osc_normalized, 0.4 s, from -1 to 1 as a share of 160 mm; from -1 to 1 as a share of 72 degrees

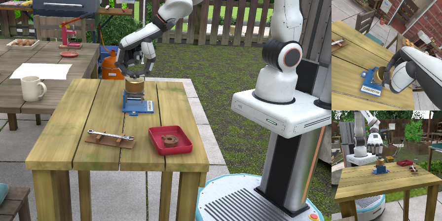R 601 -178 111, 0 0 -100, 79 -61 0, 0, tips 24 54 155, 26 79 157, 9 64 89, -14 61 79, -31 59 72. Base. Camera 1139 784 477, -53 -75 -40, -83 55 6

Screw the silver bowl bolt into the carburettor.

[-0.004, 0.006, 0.000, 0.001, 0.000, -0.379, 1.00, 0.000, 0.000, 0.000, 0.000, 0.000, 0.000, 0.000, 0.000, 0.000, 0.000, 0.000, 0.000, 0.000, 0.000, 0.000, 0.000, 0.000, 0.000]
